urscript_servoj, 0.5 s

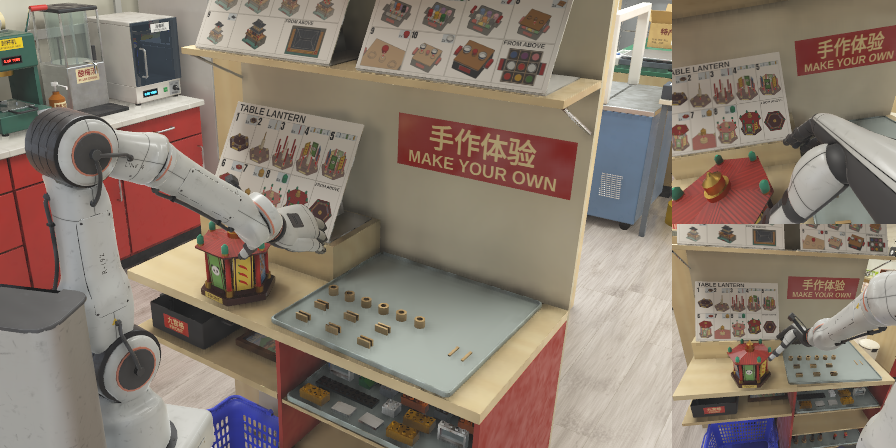R joints 26 -9 137 98 23 -69, 596 -108 153, 53 46 -72, 72 -69 9, 136, tips 22 -16 175, 30 142 179, 5 150 178, -17 150 173, -40 147 146. Torso joints 453. Base. Camera -814 -572 831, 90 21 -39, 22 -97 0
servoj([0.4582, -0.1570, 2.3986, 1.7144, 0.4048, -1.2083])
rq_move(0)
set_thumb([0.022, -0.016, 0.175])
set_index([0.030, 0.142, 0.179])
set_middle([0.005, 0.150, 0.178])
set_ring([-0.017, 0.150, 0.173])
set_little([-0.040, 0.147, 0.146])
set_torso([0.453])
set_base([0.000, 0.000, 0.0000])

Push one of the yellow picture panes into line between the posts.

servoj([0.4065, -0.0026, 2.4964, 2.4571, 0.5817, -2.0512])
rq_move(1)
set_index([0.030, 0.148, 0.176])
set_middle([0.005, 0.149, 0.178])
set_little([-0.039, 0.147, 0.146])
set_base([0.000, 0.000, 0.0005])
